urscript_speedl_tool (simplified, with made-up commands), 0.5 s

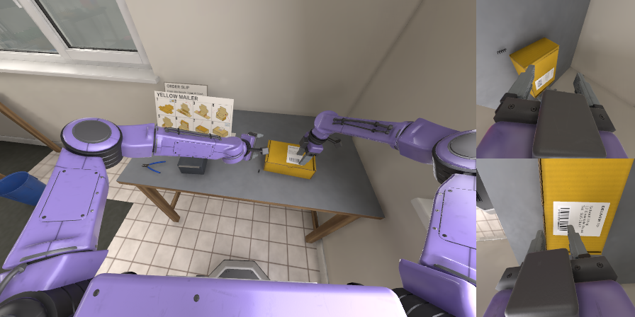R 293 574 456, -14 99 2, 5 -1 100, 46. L 82 514 481, 50 57 65, 22 -81 55, 80. Base. Camera 694, 0 79 62, 100 0 0

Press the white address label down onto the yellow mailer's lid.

right: speedl(in_tool([-0.101, -0.033, -0.088, 0.00, 0.00, 0.00]), a=5)
right: rq_move(38)
left: speedl(in_tool([-0.001, 0.000, 0.000, 0.00, 0.00, 0.00]), a=5)
left: rq_move(38)
set_base([0.000, 0.000, 0.000])
